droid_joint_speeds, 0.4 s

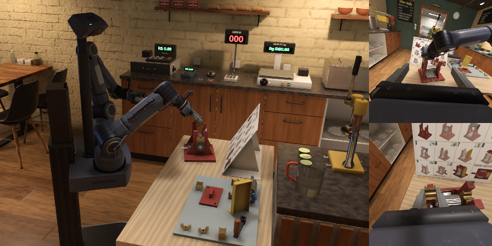R joints -16 56 40 86 79 -77 102, 584 51 179, 74 -19 -65, -25 -97 0, 27. L joints 47 -17 -2 150 84 73 39, 326 204 266, 82 -57 -7, -56 -82 11, 110. Torso joints 481. Base. Camera -22 -1740 886, 26 90 -36, 96 -27 3

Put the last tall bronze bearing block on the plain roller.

[0.02, 0.16, -0.12, 0.09, -0.17, 0.08, 0.24, 1.00, 0.00, 0.00, 0.00, 0.00, 0.00, 0.00, 0.00, 0.00, 0.000, 0.000, 0.000, 0.000]
